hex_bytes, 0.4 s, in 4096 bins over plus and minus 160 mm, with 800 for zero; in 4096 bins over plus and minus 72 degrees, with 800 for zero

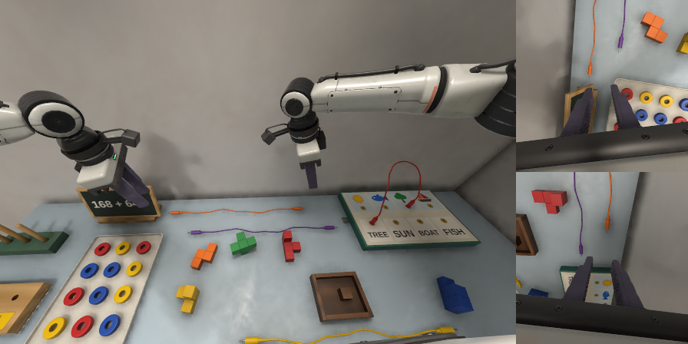R 163 378 366, 32 95 5, 4 -6 100, 34. L -320 381 301, 4 99 14, 32 12 -94, 34. Base. Camera 568, 0 69 72, 100 0 0

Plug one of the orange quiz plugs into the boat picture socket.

9487B2AC28046907AABB786270B99F7FB7D080DBCA800800800
